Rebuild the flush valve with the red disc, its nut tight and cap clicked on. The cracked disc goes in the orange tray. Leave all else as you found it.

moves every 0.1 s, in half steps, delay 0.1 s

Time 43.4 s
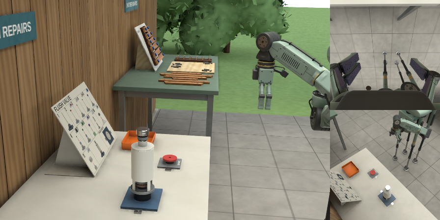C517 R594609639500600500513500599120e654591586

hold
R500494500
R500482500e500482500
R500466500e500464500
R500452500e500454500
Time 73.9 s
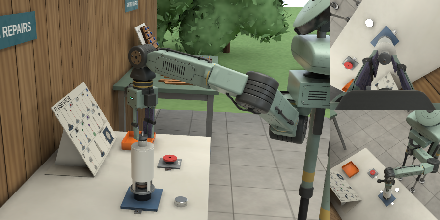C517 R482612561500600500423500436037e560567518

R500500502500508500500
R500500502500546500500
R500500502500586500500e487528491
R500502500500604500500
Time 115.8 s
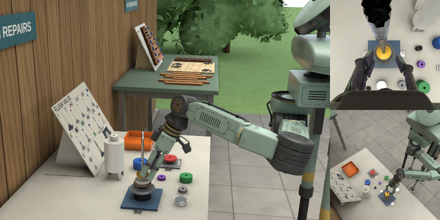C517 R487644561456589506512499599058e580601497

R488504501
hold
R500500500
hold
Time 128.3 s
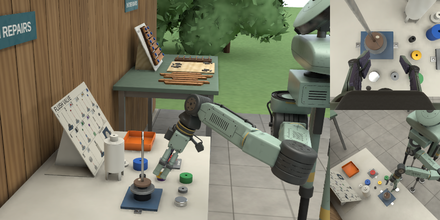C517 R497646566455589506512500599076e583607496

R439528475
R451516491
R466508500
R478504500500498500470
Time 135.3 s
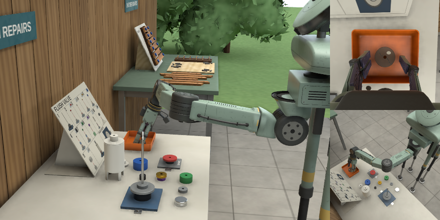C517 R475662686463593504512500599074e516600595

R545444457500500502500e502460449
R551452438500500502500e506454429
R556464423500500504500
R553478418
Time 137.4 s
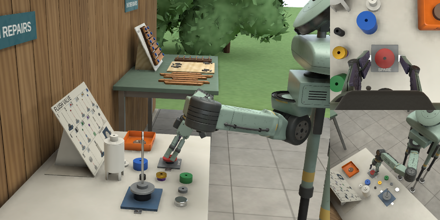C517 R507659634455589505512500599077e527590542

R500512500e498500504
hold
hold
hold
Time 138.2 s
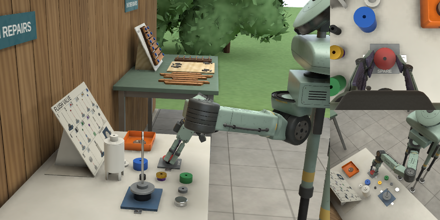C517 R507662634455589505512500599056e527591542

R499454494
R494430479e527464473
R488418463
R482414448
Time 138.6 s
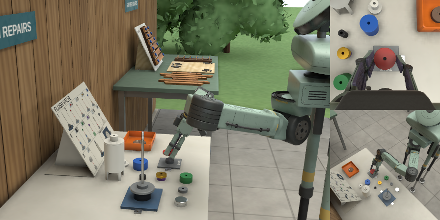C517 R507653632455589505512500599056e530587539

R479420438
R476424430e557484437
R473428424e560488441
R473430420e560496443
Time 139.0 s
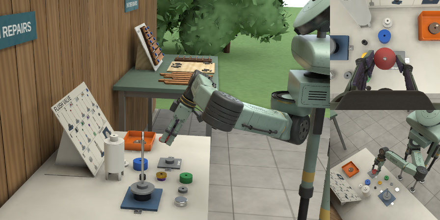C517 R502635619455589506512500599056e541582526

R473436419e557502449
R473440419e553504456
R471440417e550506462
R470444415e547508467
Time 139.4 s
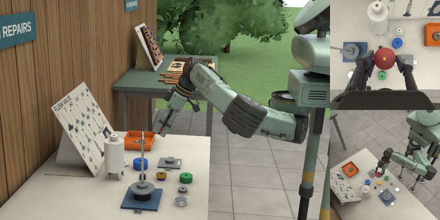C517 R497620602455589506512500599056e554582514

R472448415e541510471
R472450413e540506475
R470454413e536504480
R470460411e530508483
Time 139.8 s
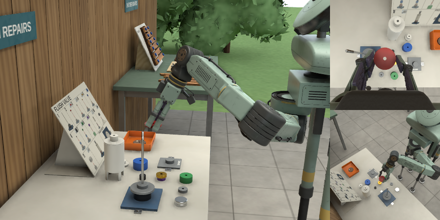C517 R490608582455589506512500599056e564585507

R472468413e525510485
R476488430e521514486
R485508453e517514488
R491518477
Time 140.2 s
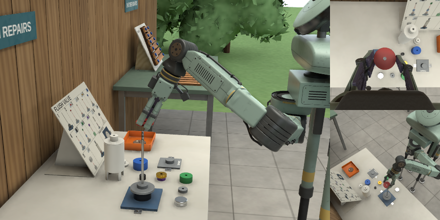C517 R484602564455589506512499599056e570587504

R497520492
R500514500
hold
hold
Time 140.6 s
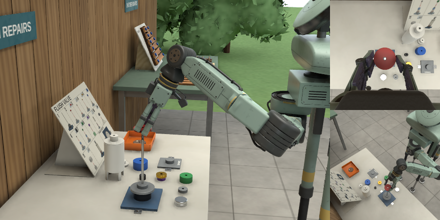C517 R483606561455589505512500599056e571590502

hold
R500500500
R500502500
R500506500
R500510500
R500512500
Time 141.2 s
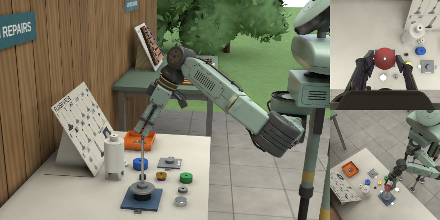C517 R483606561455589505512500599056e571590502

R500512500
R500510500
R500510500
R500512500
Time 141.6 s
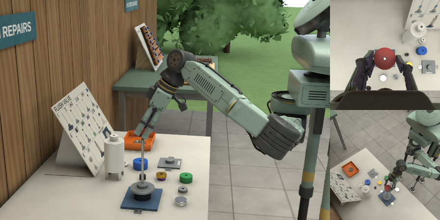C517 R483609561455589505512500599056e571592502

R500512500
R500510500
R500510500
R500510500
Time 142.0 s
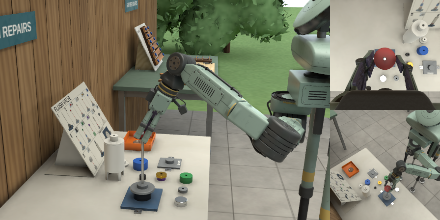C517 R483611561455589505512500599056e571593501

R500512500
R500512500
R500510500
R500508500
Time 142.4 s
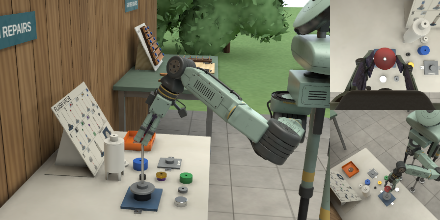C517 R483614561455589505512500599056e571595501

hold
hold
hold
R500518500e504506498
R500540500e506516495
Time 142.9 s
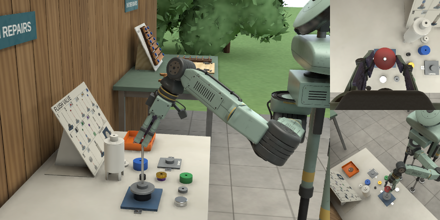C517 R483615561455589505512500599056e572595501

R500560500e511528491
R500572500
R500576500
R500576500
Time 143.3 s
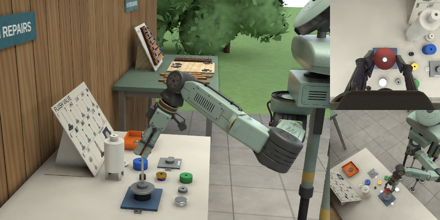C517 R483627561454589505512500599056e573601499

R500576500e508538495
R500572500e509534495
R500562500e508530495
R500552500
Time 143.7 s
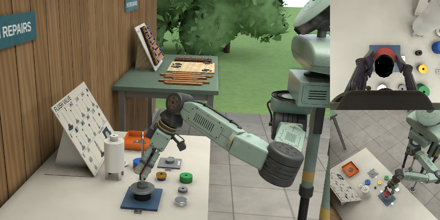C517 R483643561455589505512500599056e575610498

R500536500
R500524500500500500520
R500512500
R500506500
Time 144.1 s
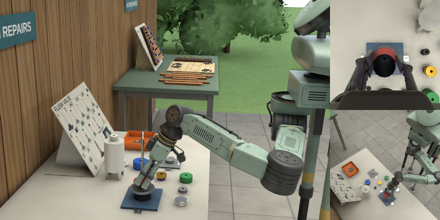C517 R483652561454589505512500599056e576615498

hold
hold
hold
hold
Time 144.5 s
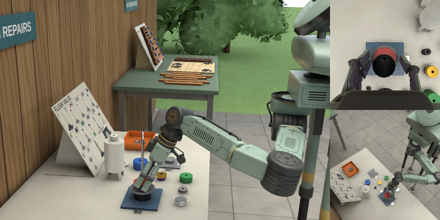C517 R483653561455589505512500599076e576616498

hold
R522496500
R544492501
R560488513e531492492
R562488533500500498470e516486496
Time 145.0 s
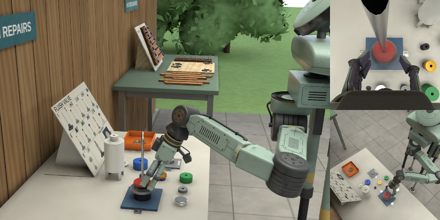C517 R490651562454589505511500599076e580616496

R545492561e480482504
R517496585e438480517
R491498596e409478530
R475500597e394478546
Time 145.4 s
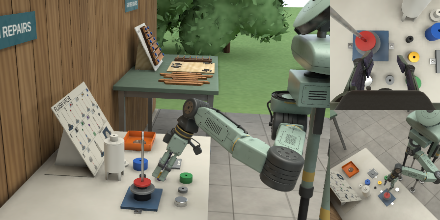C517 R497650576455589505511500599058e576612498

R462502597e392484556
R454504596e396488564
R450506590e409490565
R443508589e415490570
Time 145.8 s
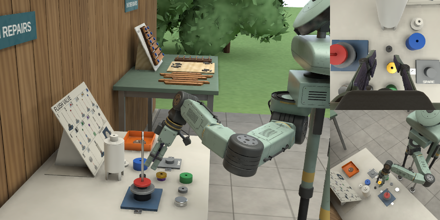C517 R488650597456589505511500599046e552608510

R439510587
R437510583
R434512578
R432514576
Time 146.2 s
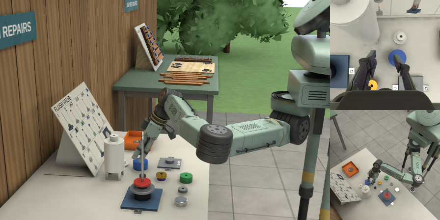C517 R475653616456590505511500599046e535607526

R438516561e459500565
R445516548
R457512529
R469510513
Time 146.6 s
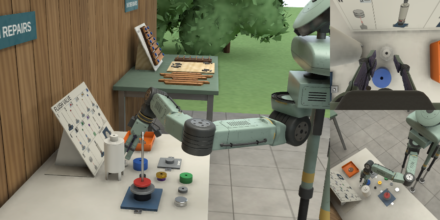C517 R463656629456590505511500599046e525607541

R486506502
R496502498
hold
hold
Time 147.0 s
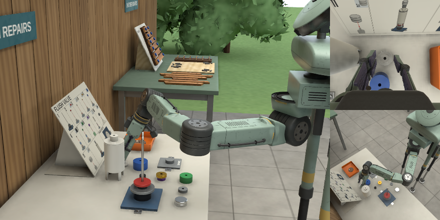C517 R460657630455589505512500599046e523609544

R500514500
R500526500
R500528500
R500520500500500500470
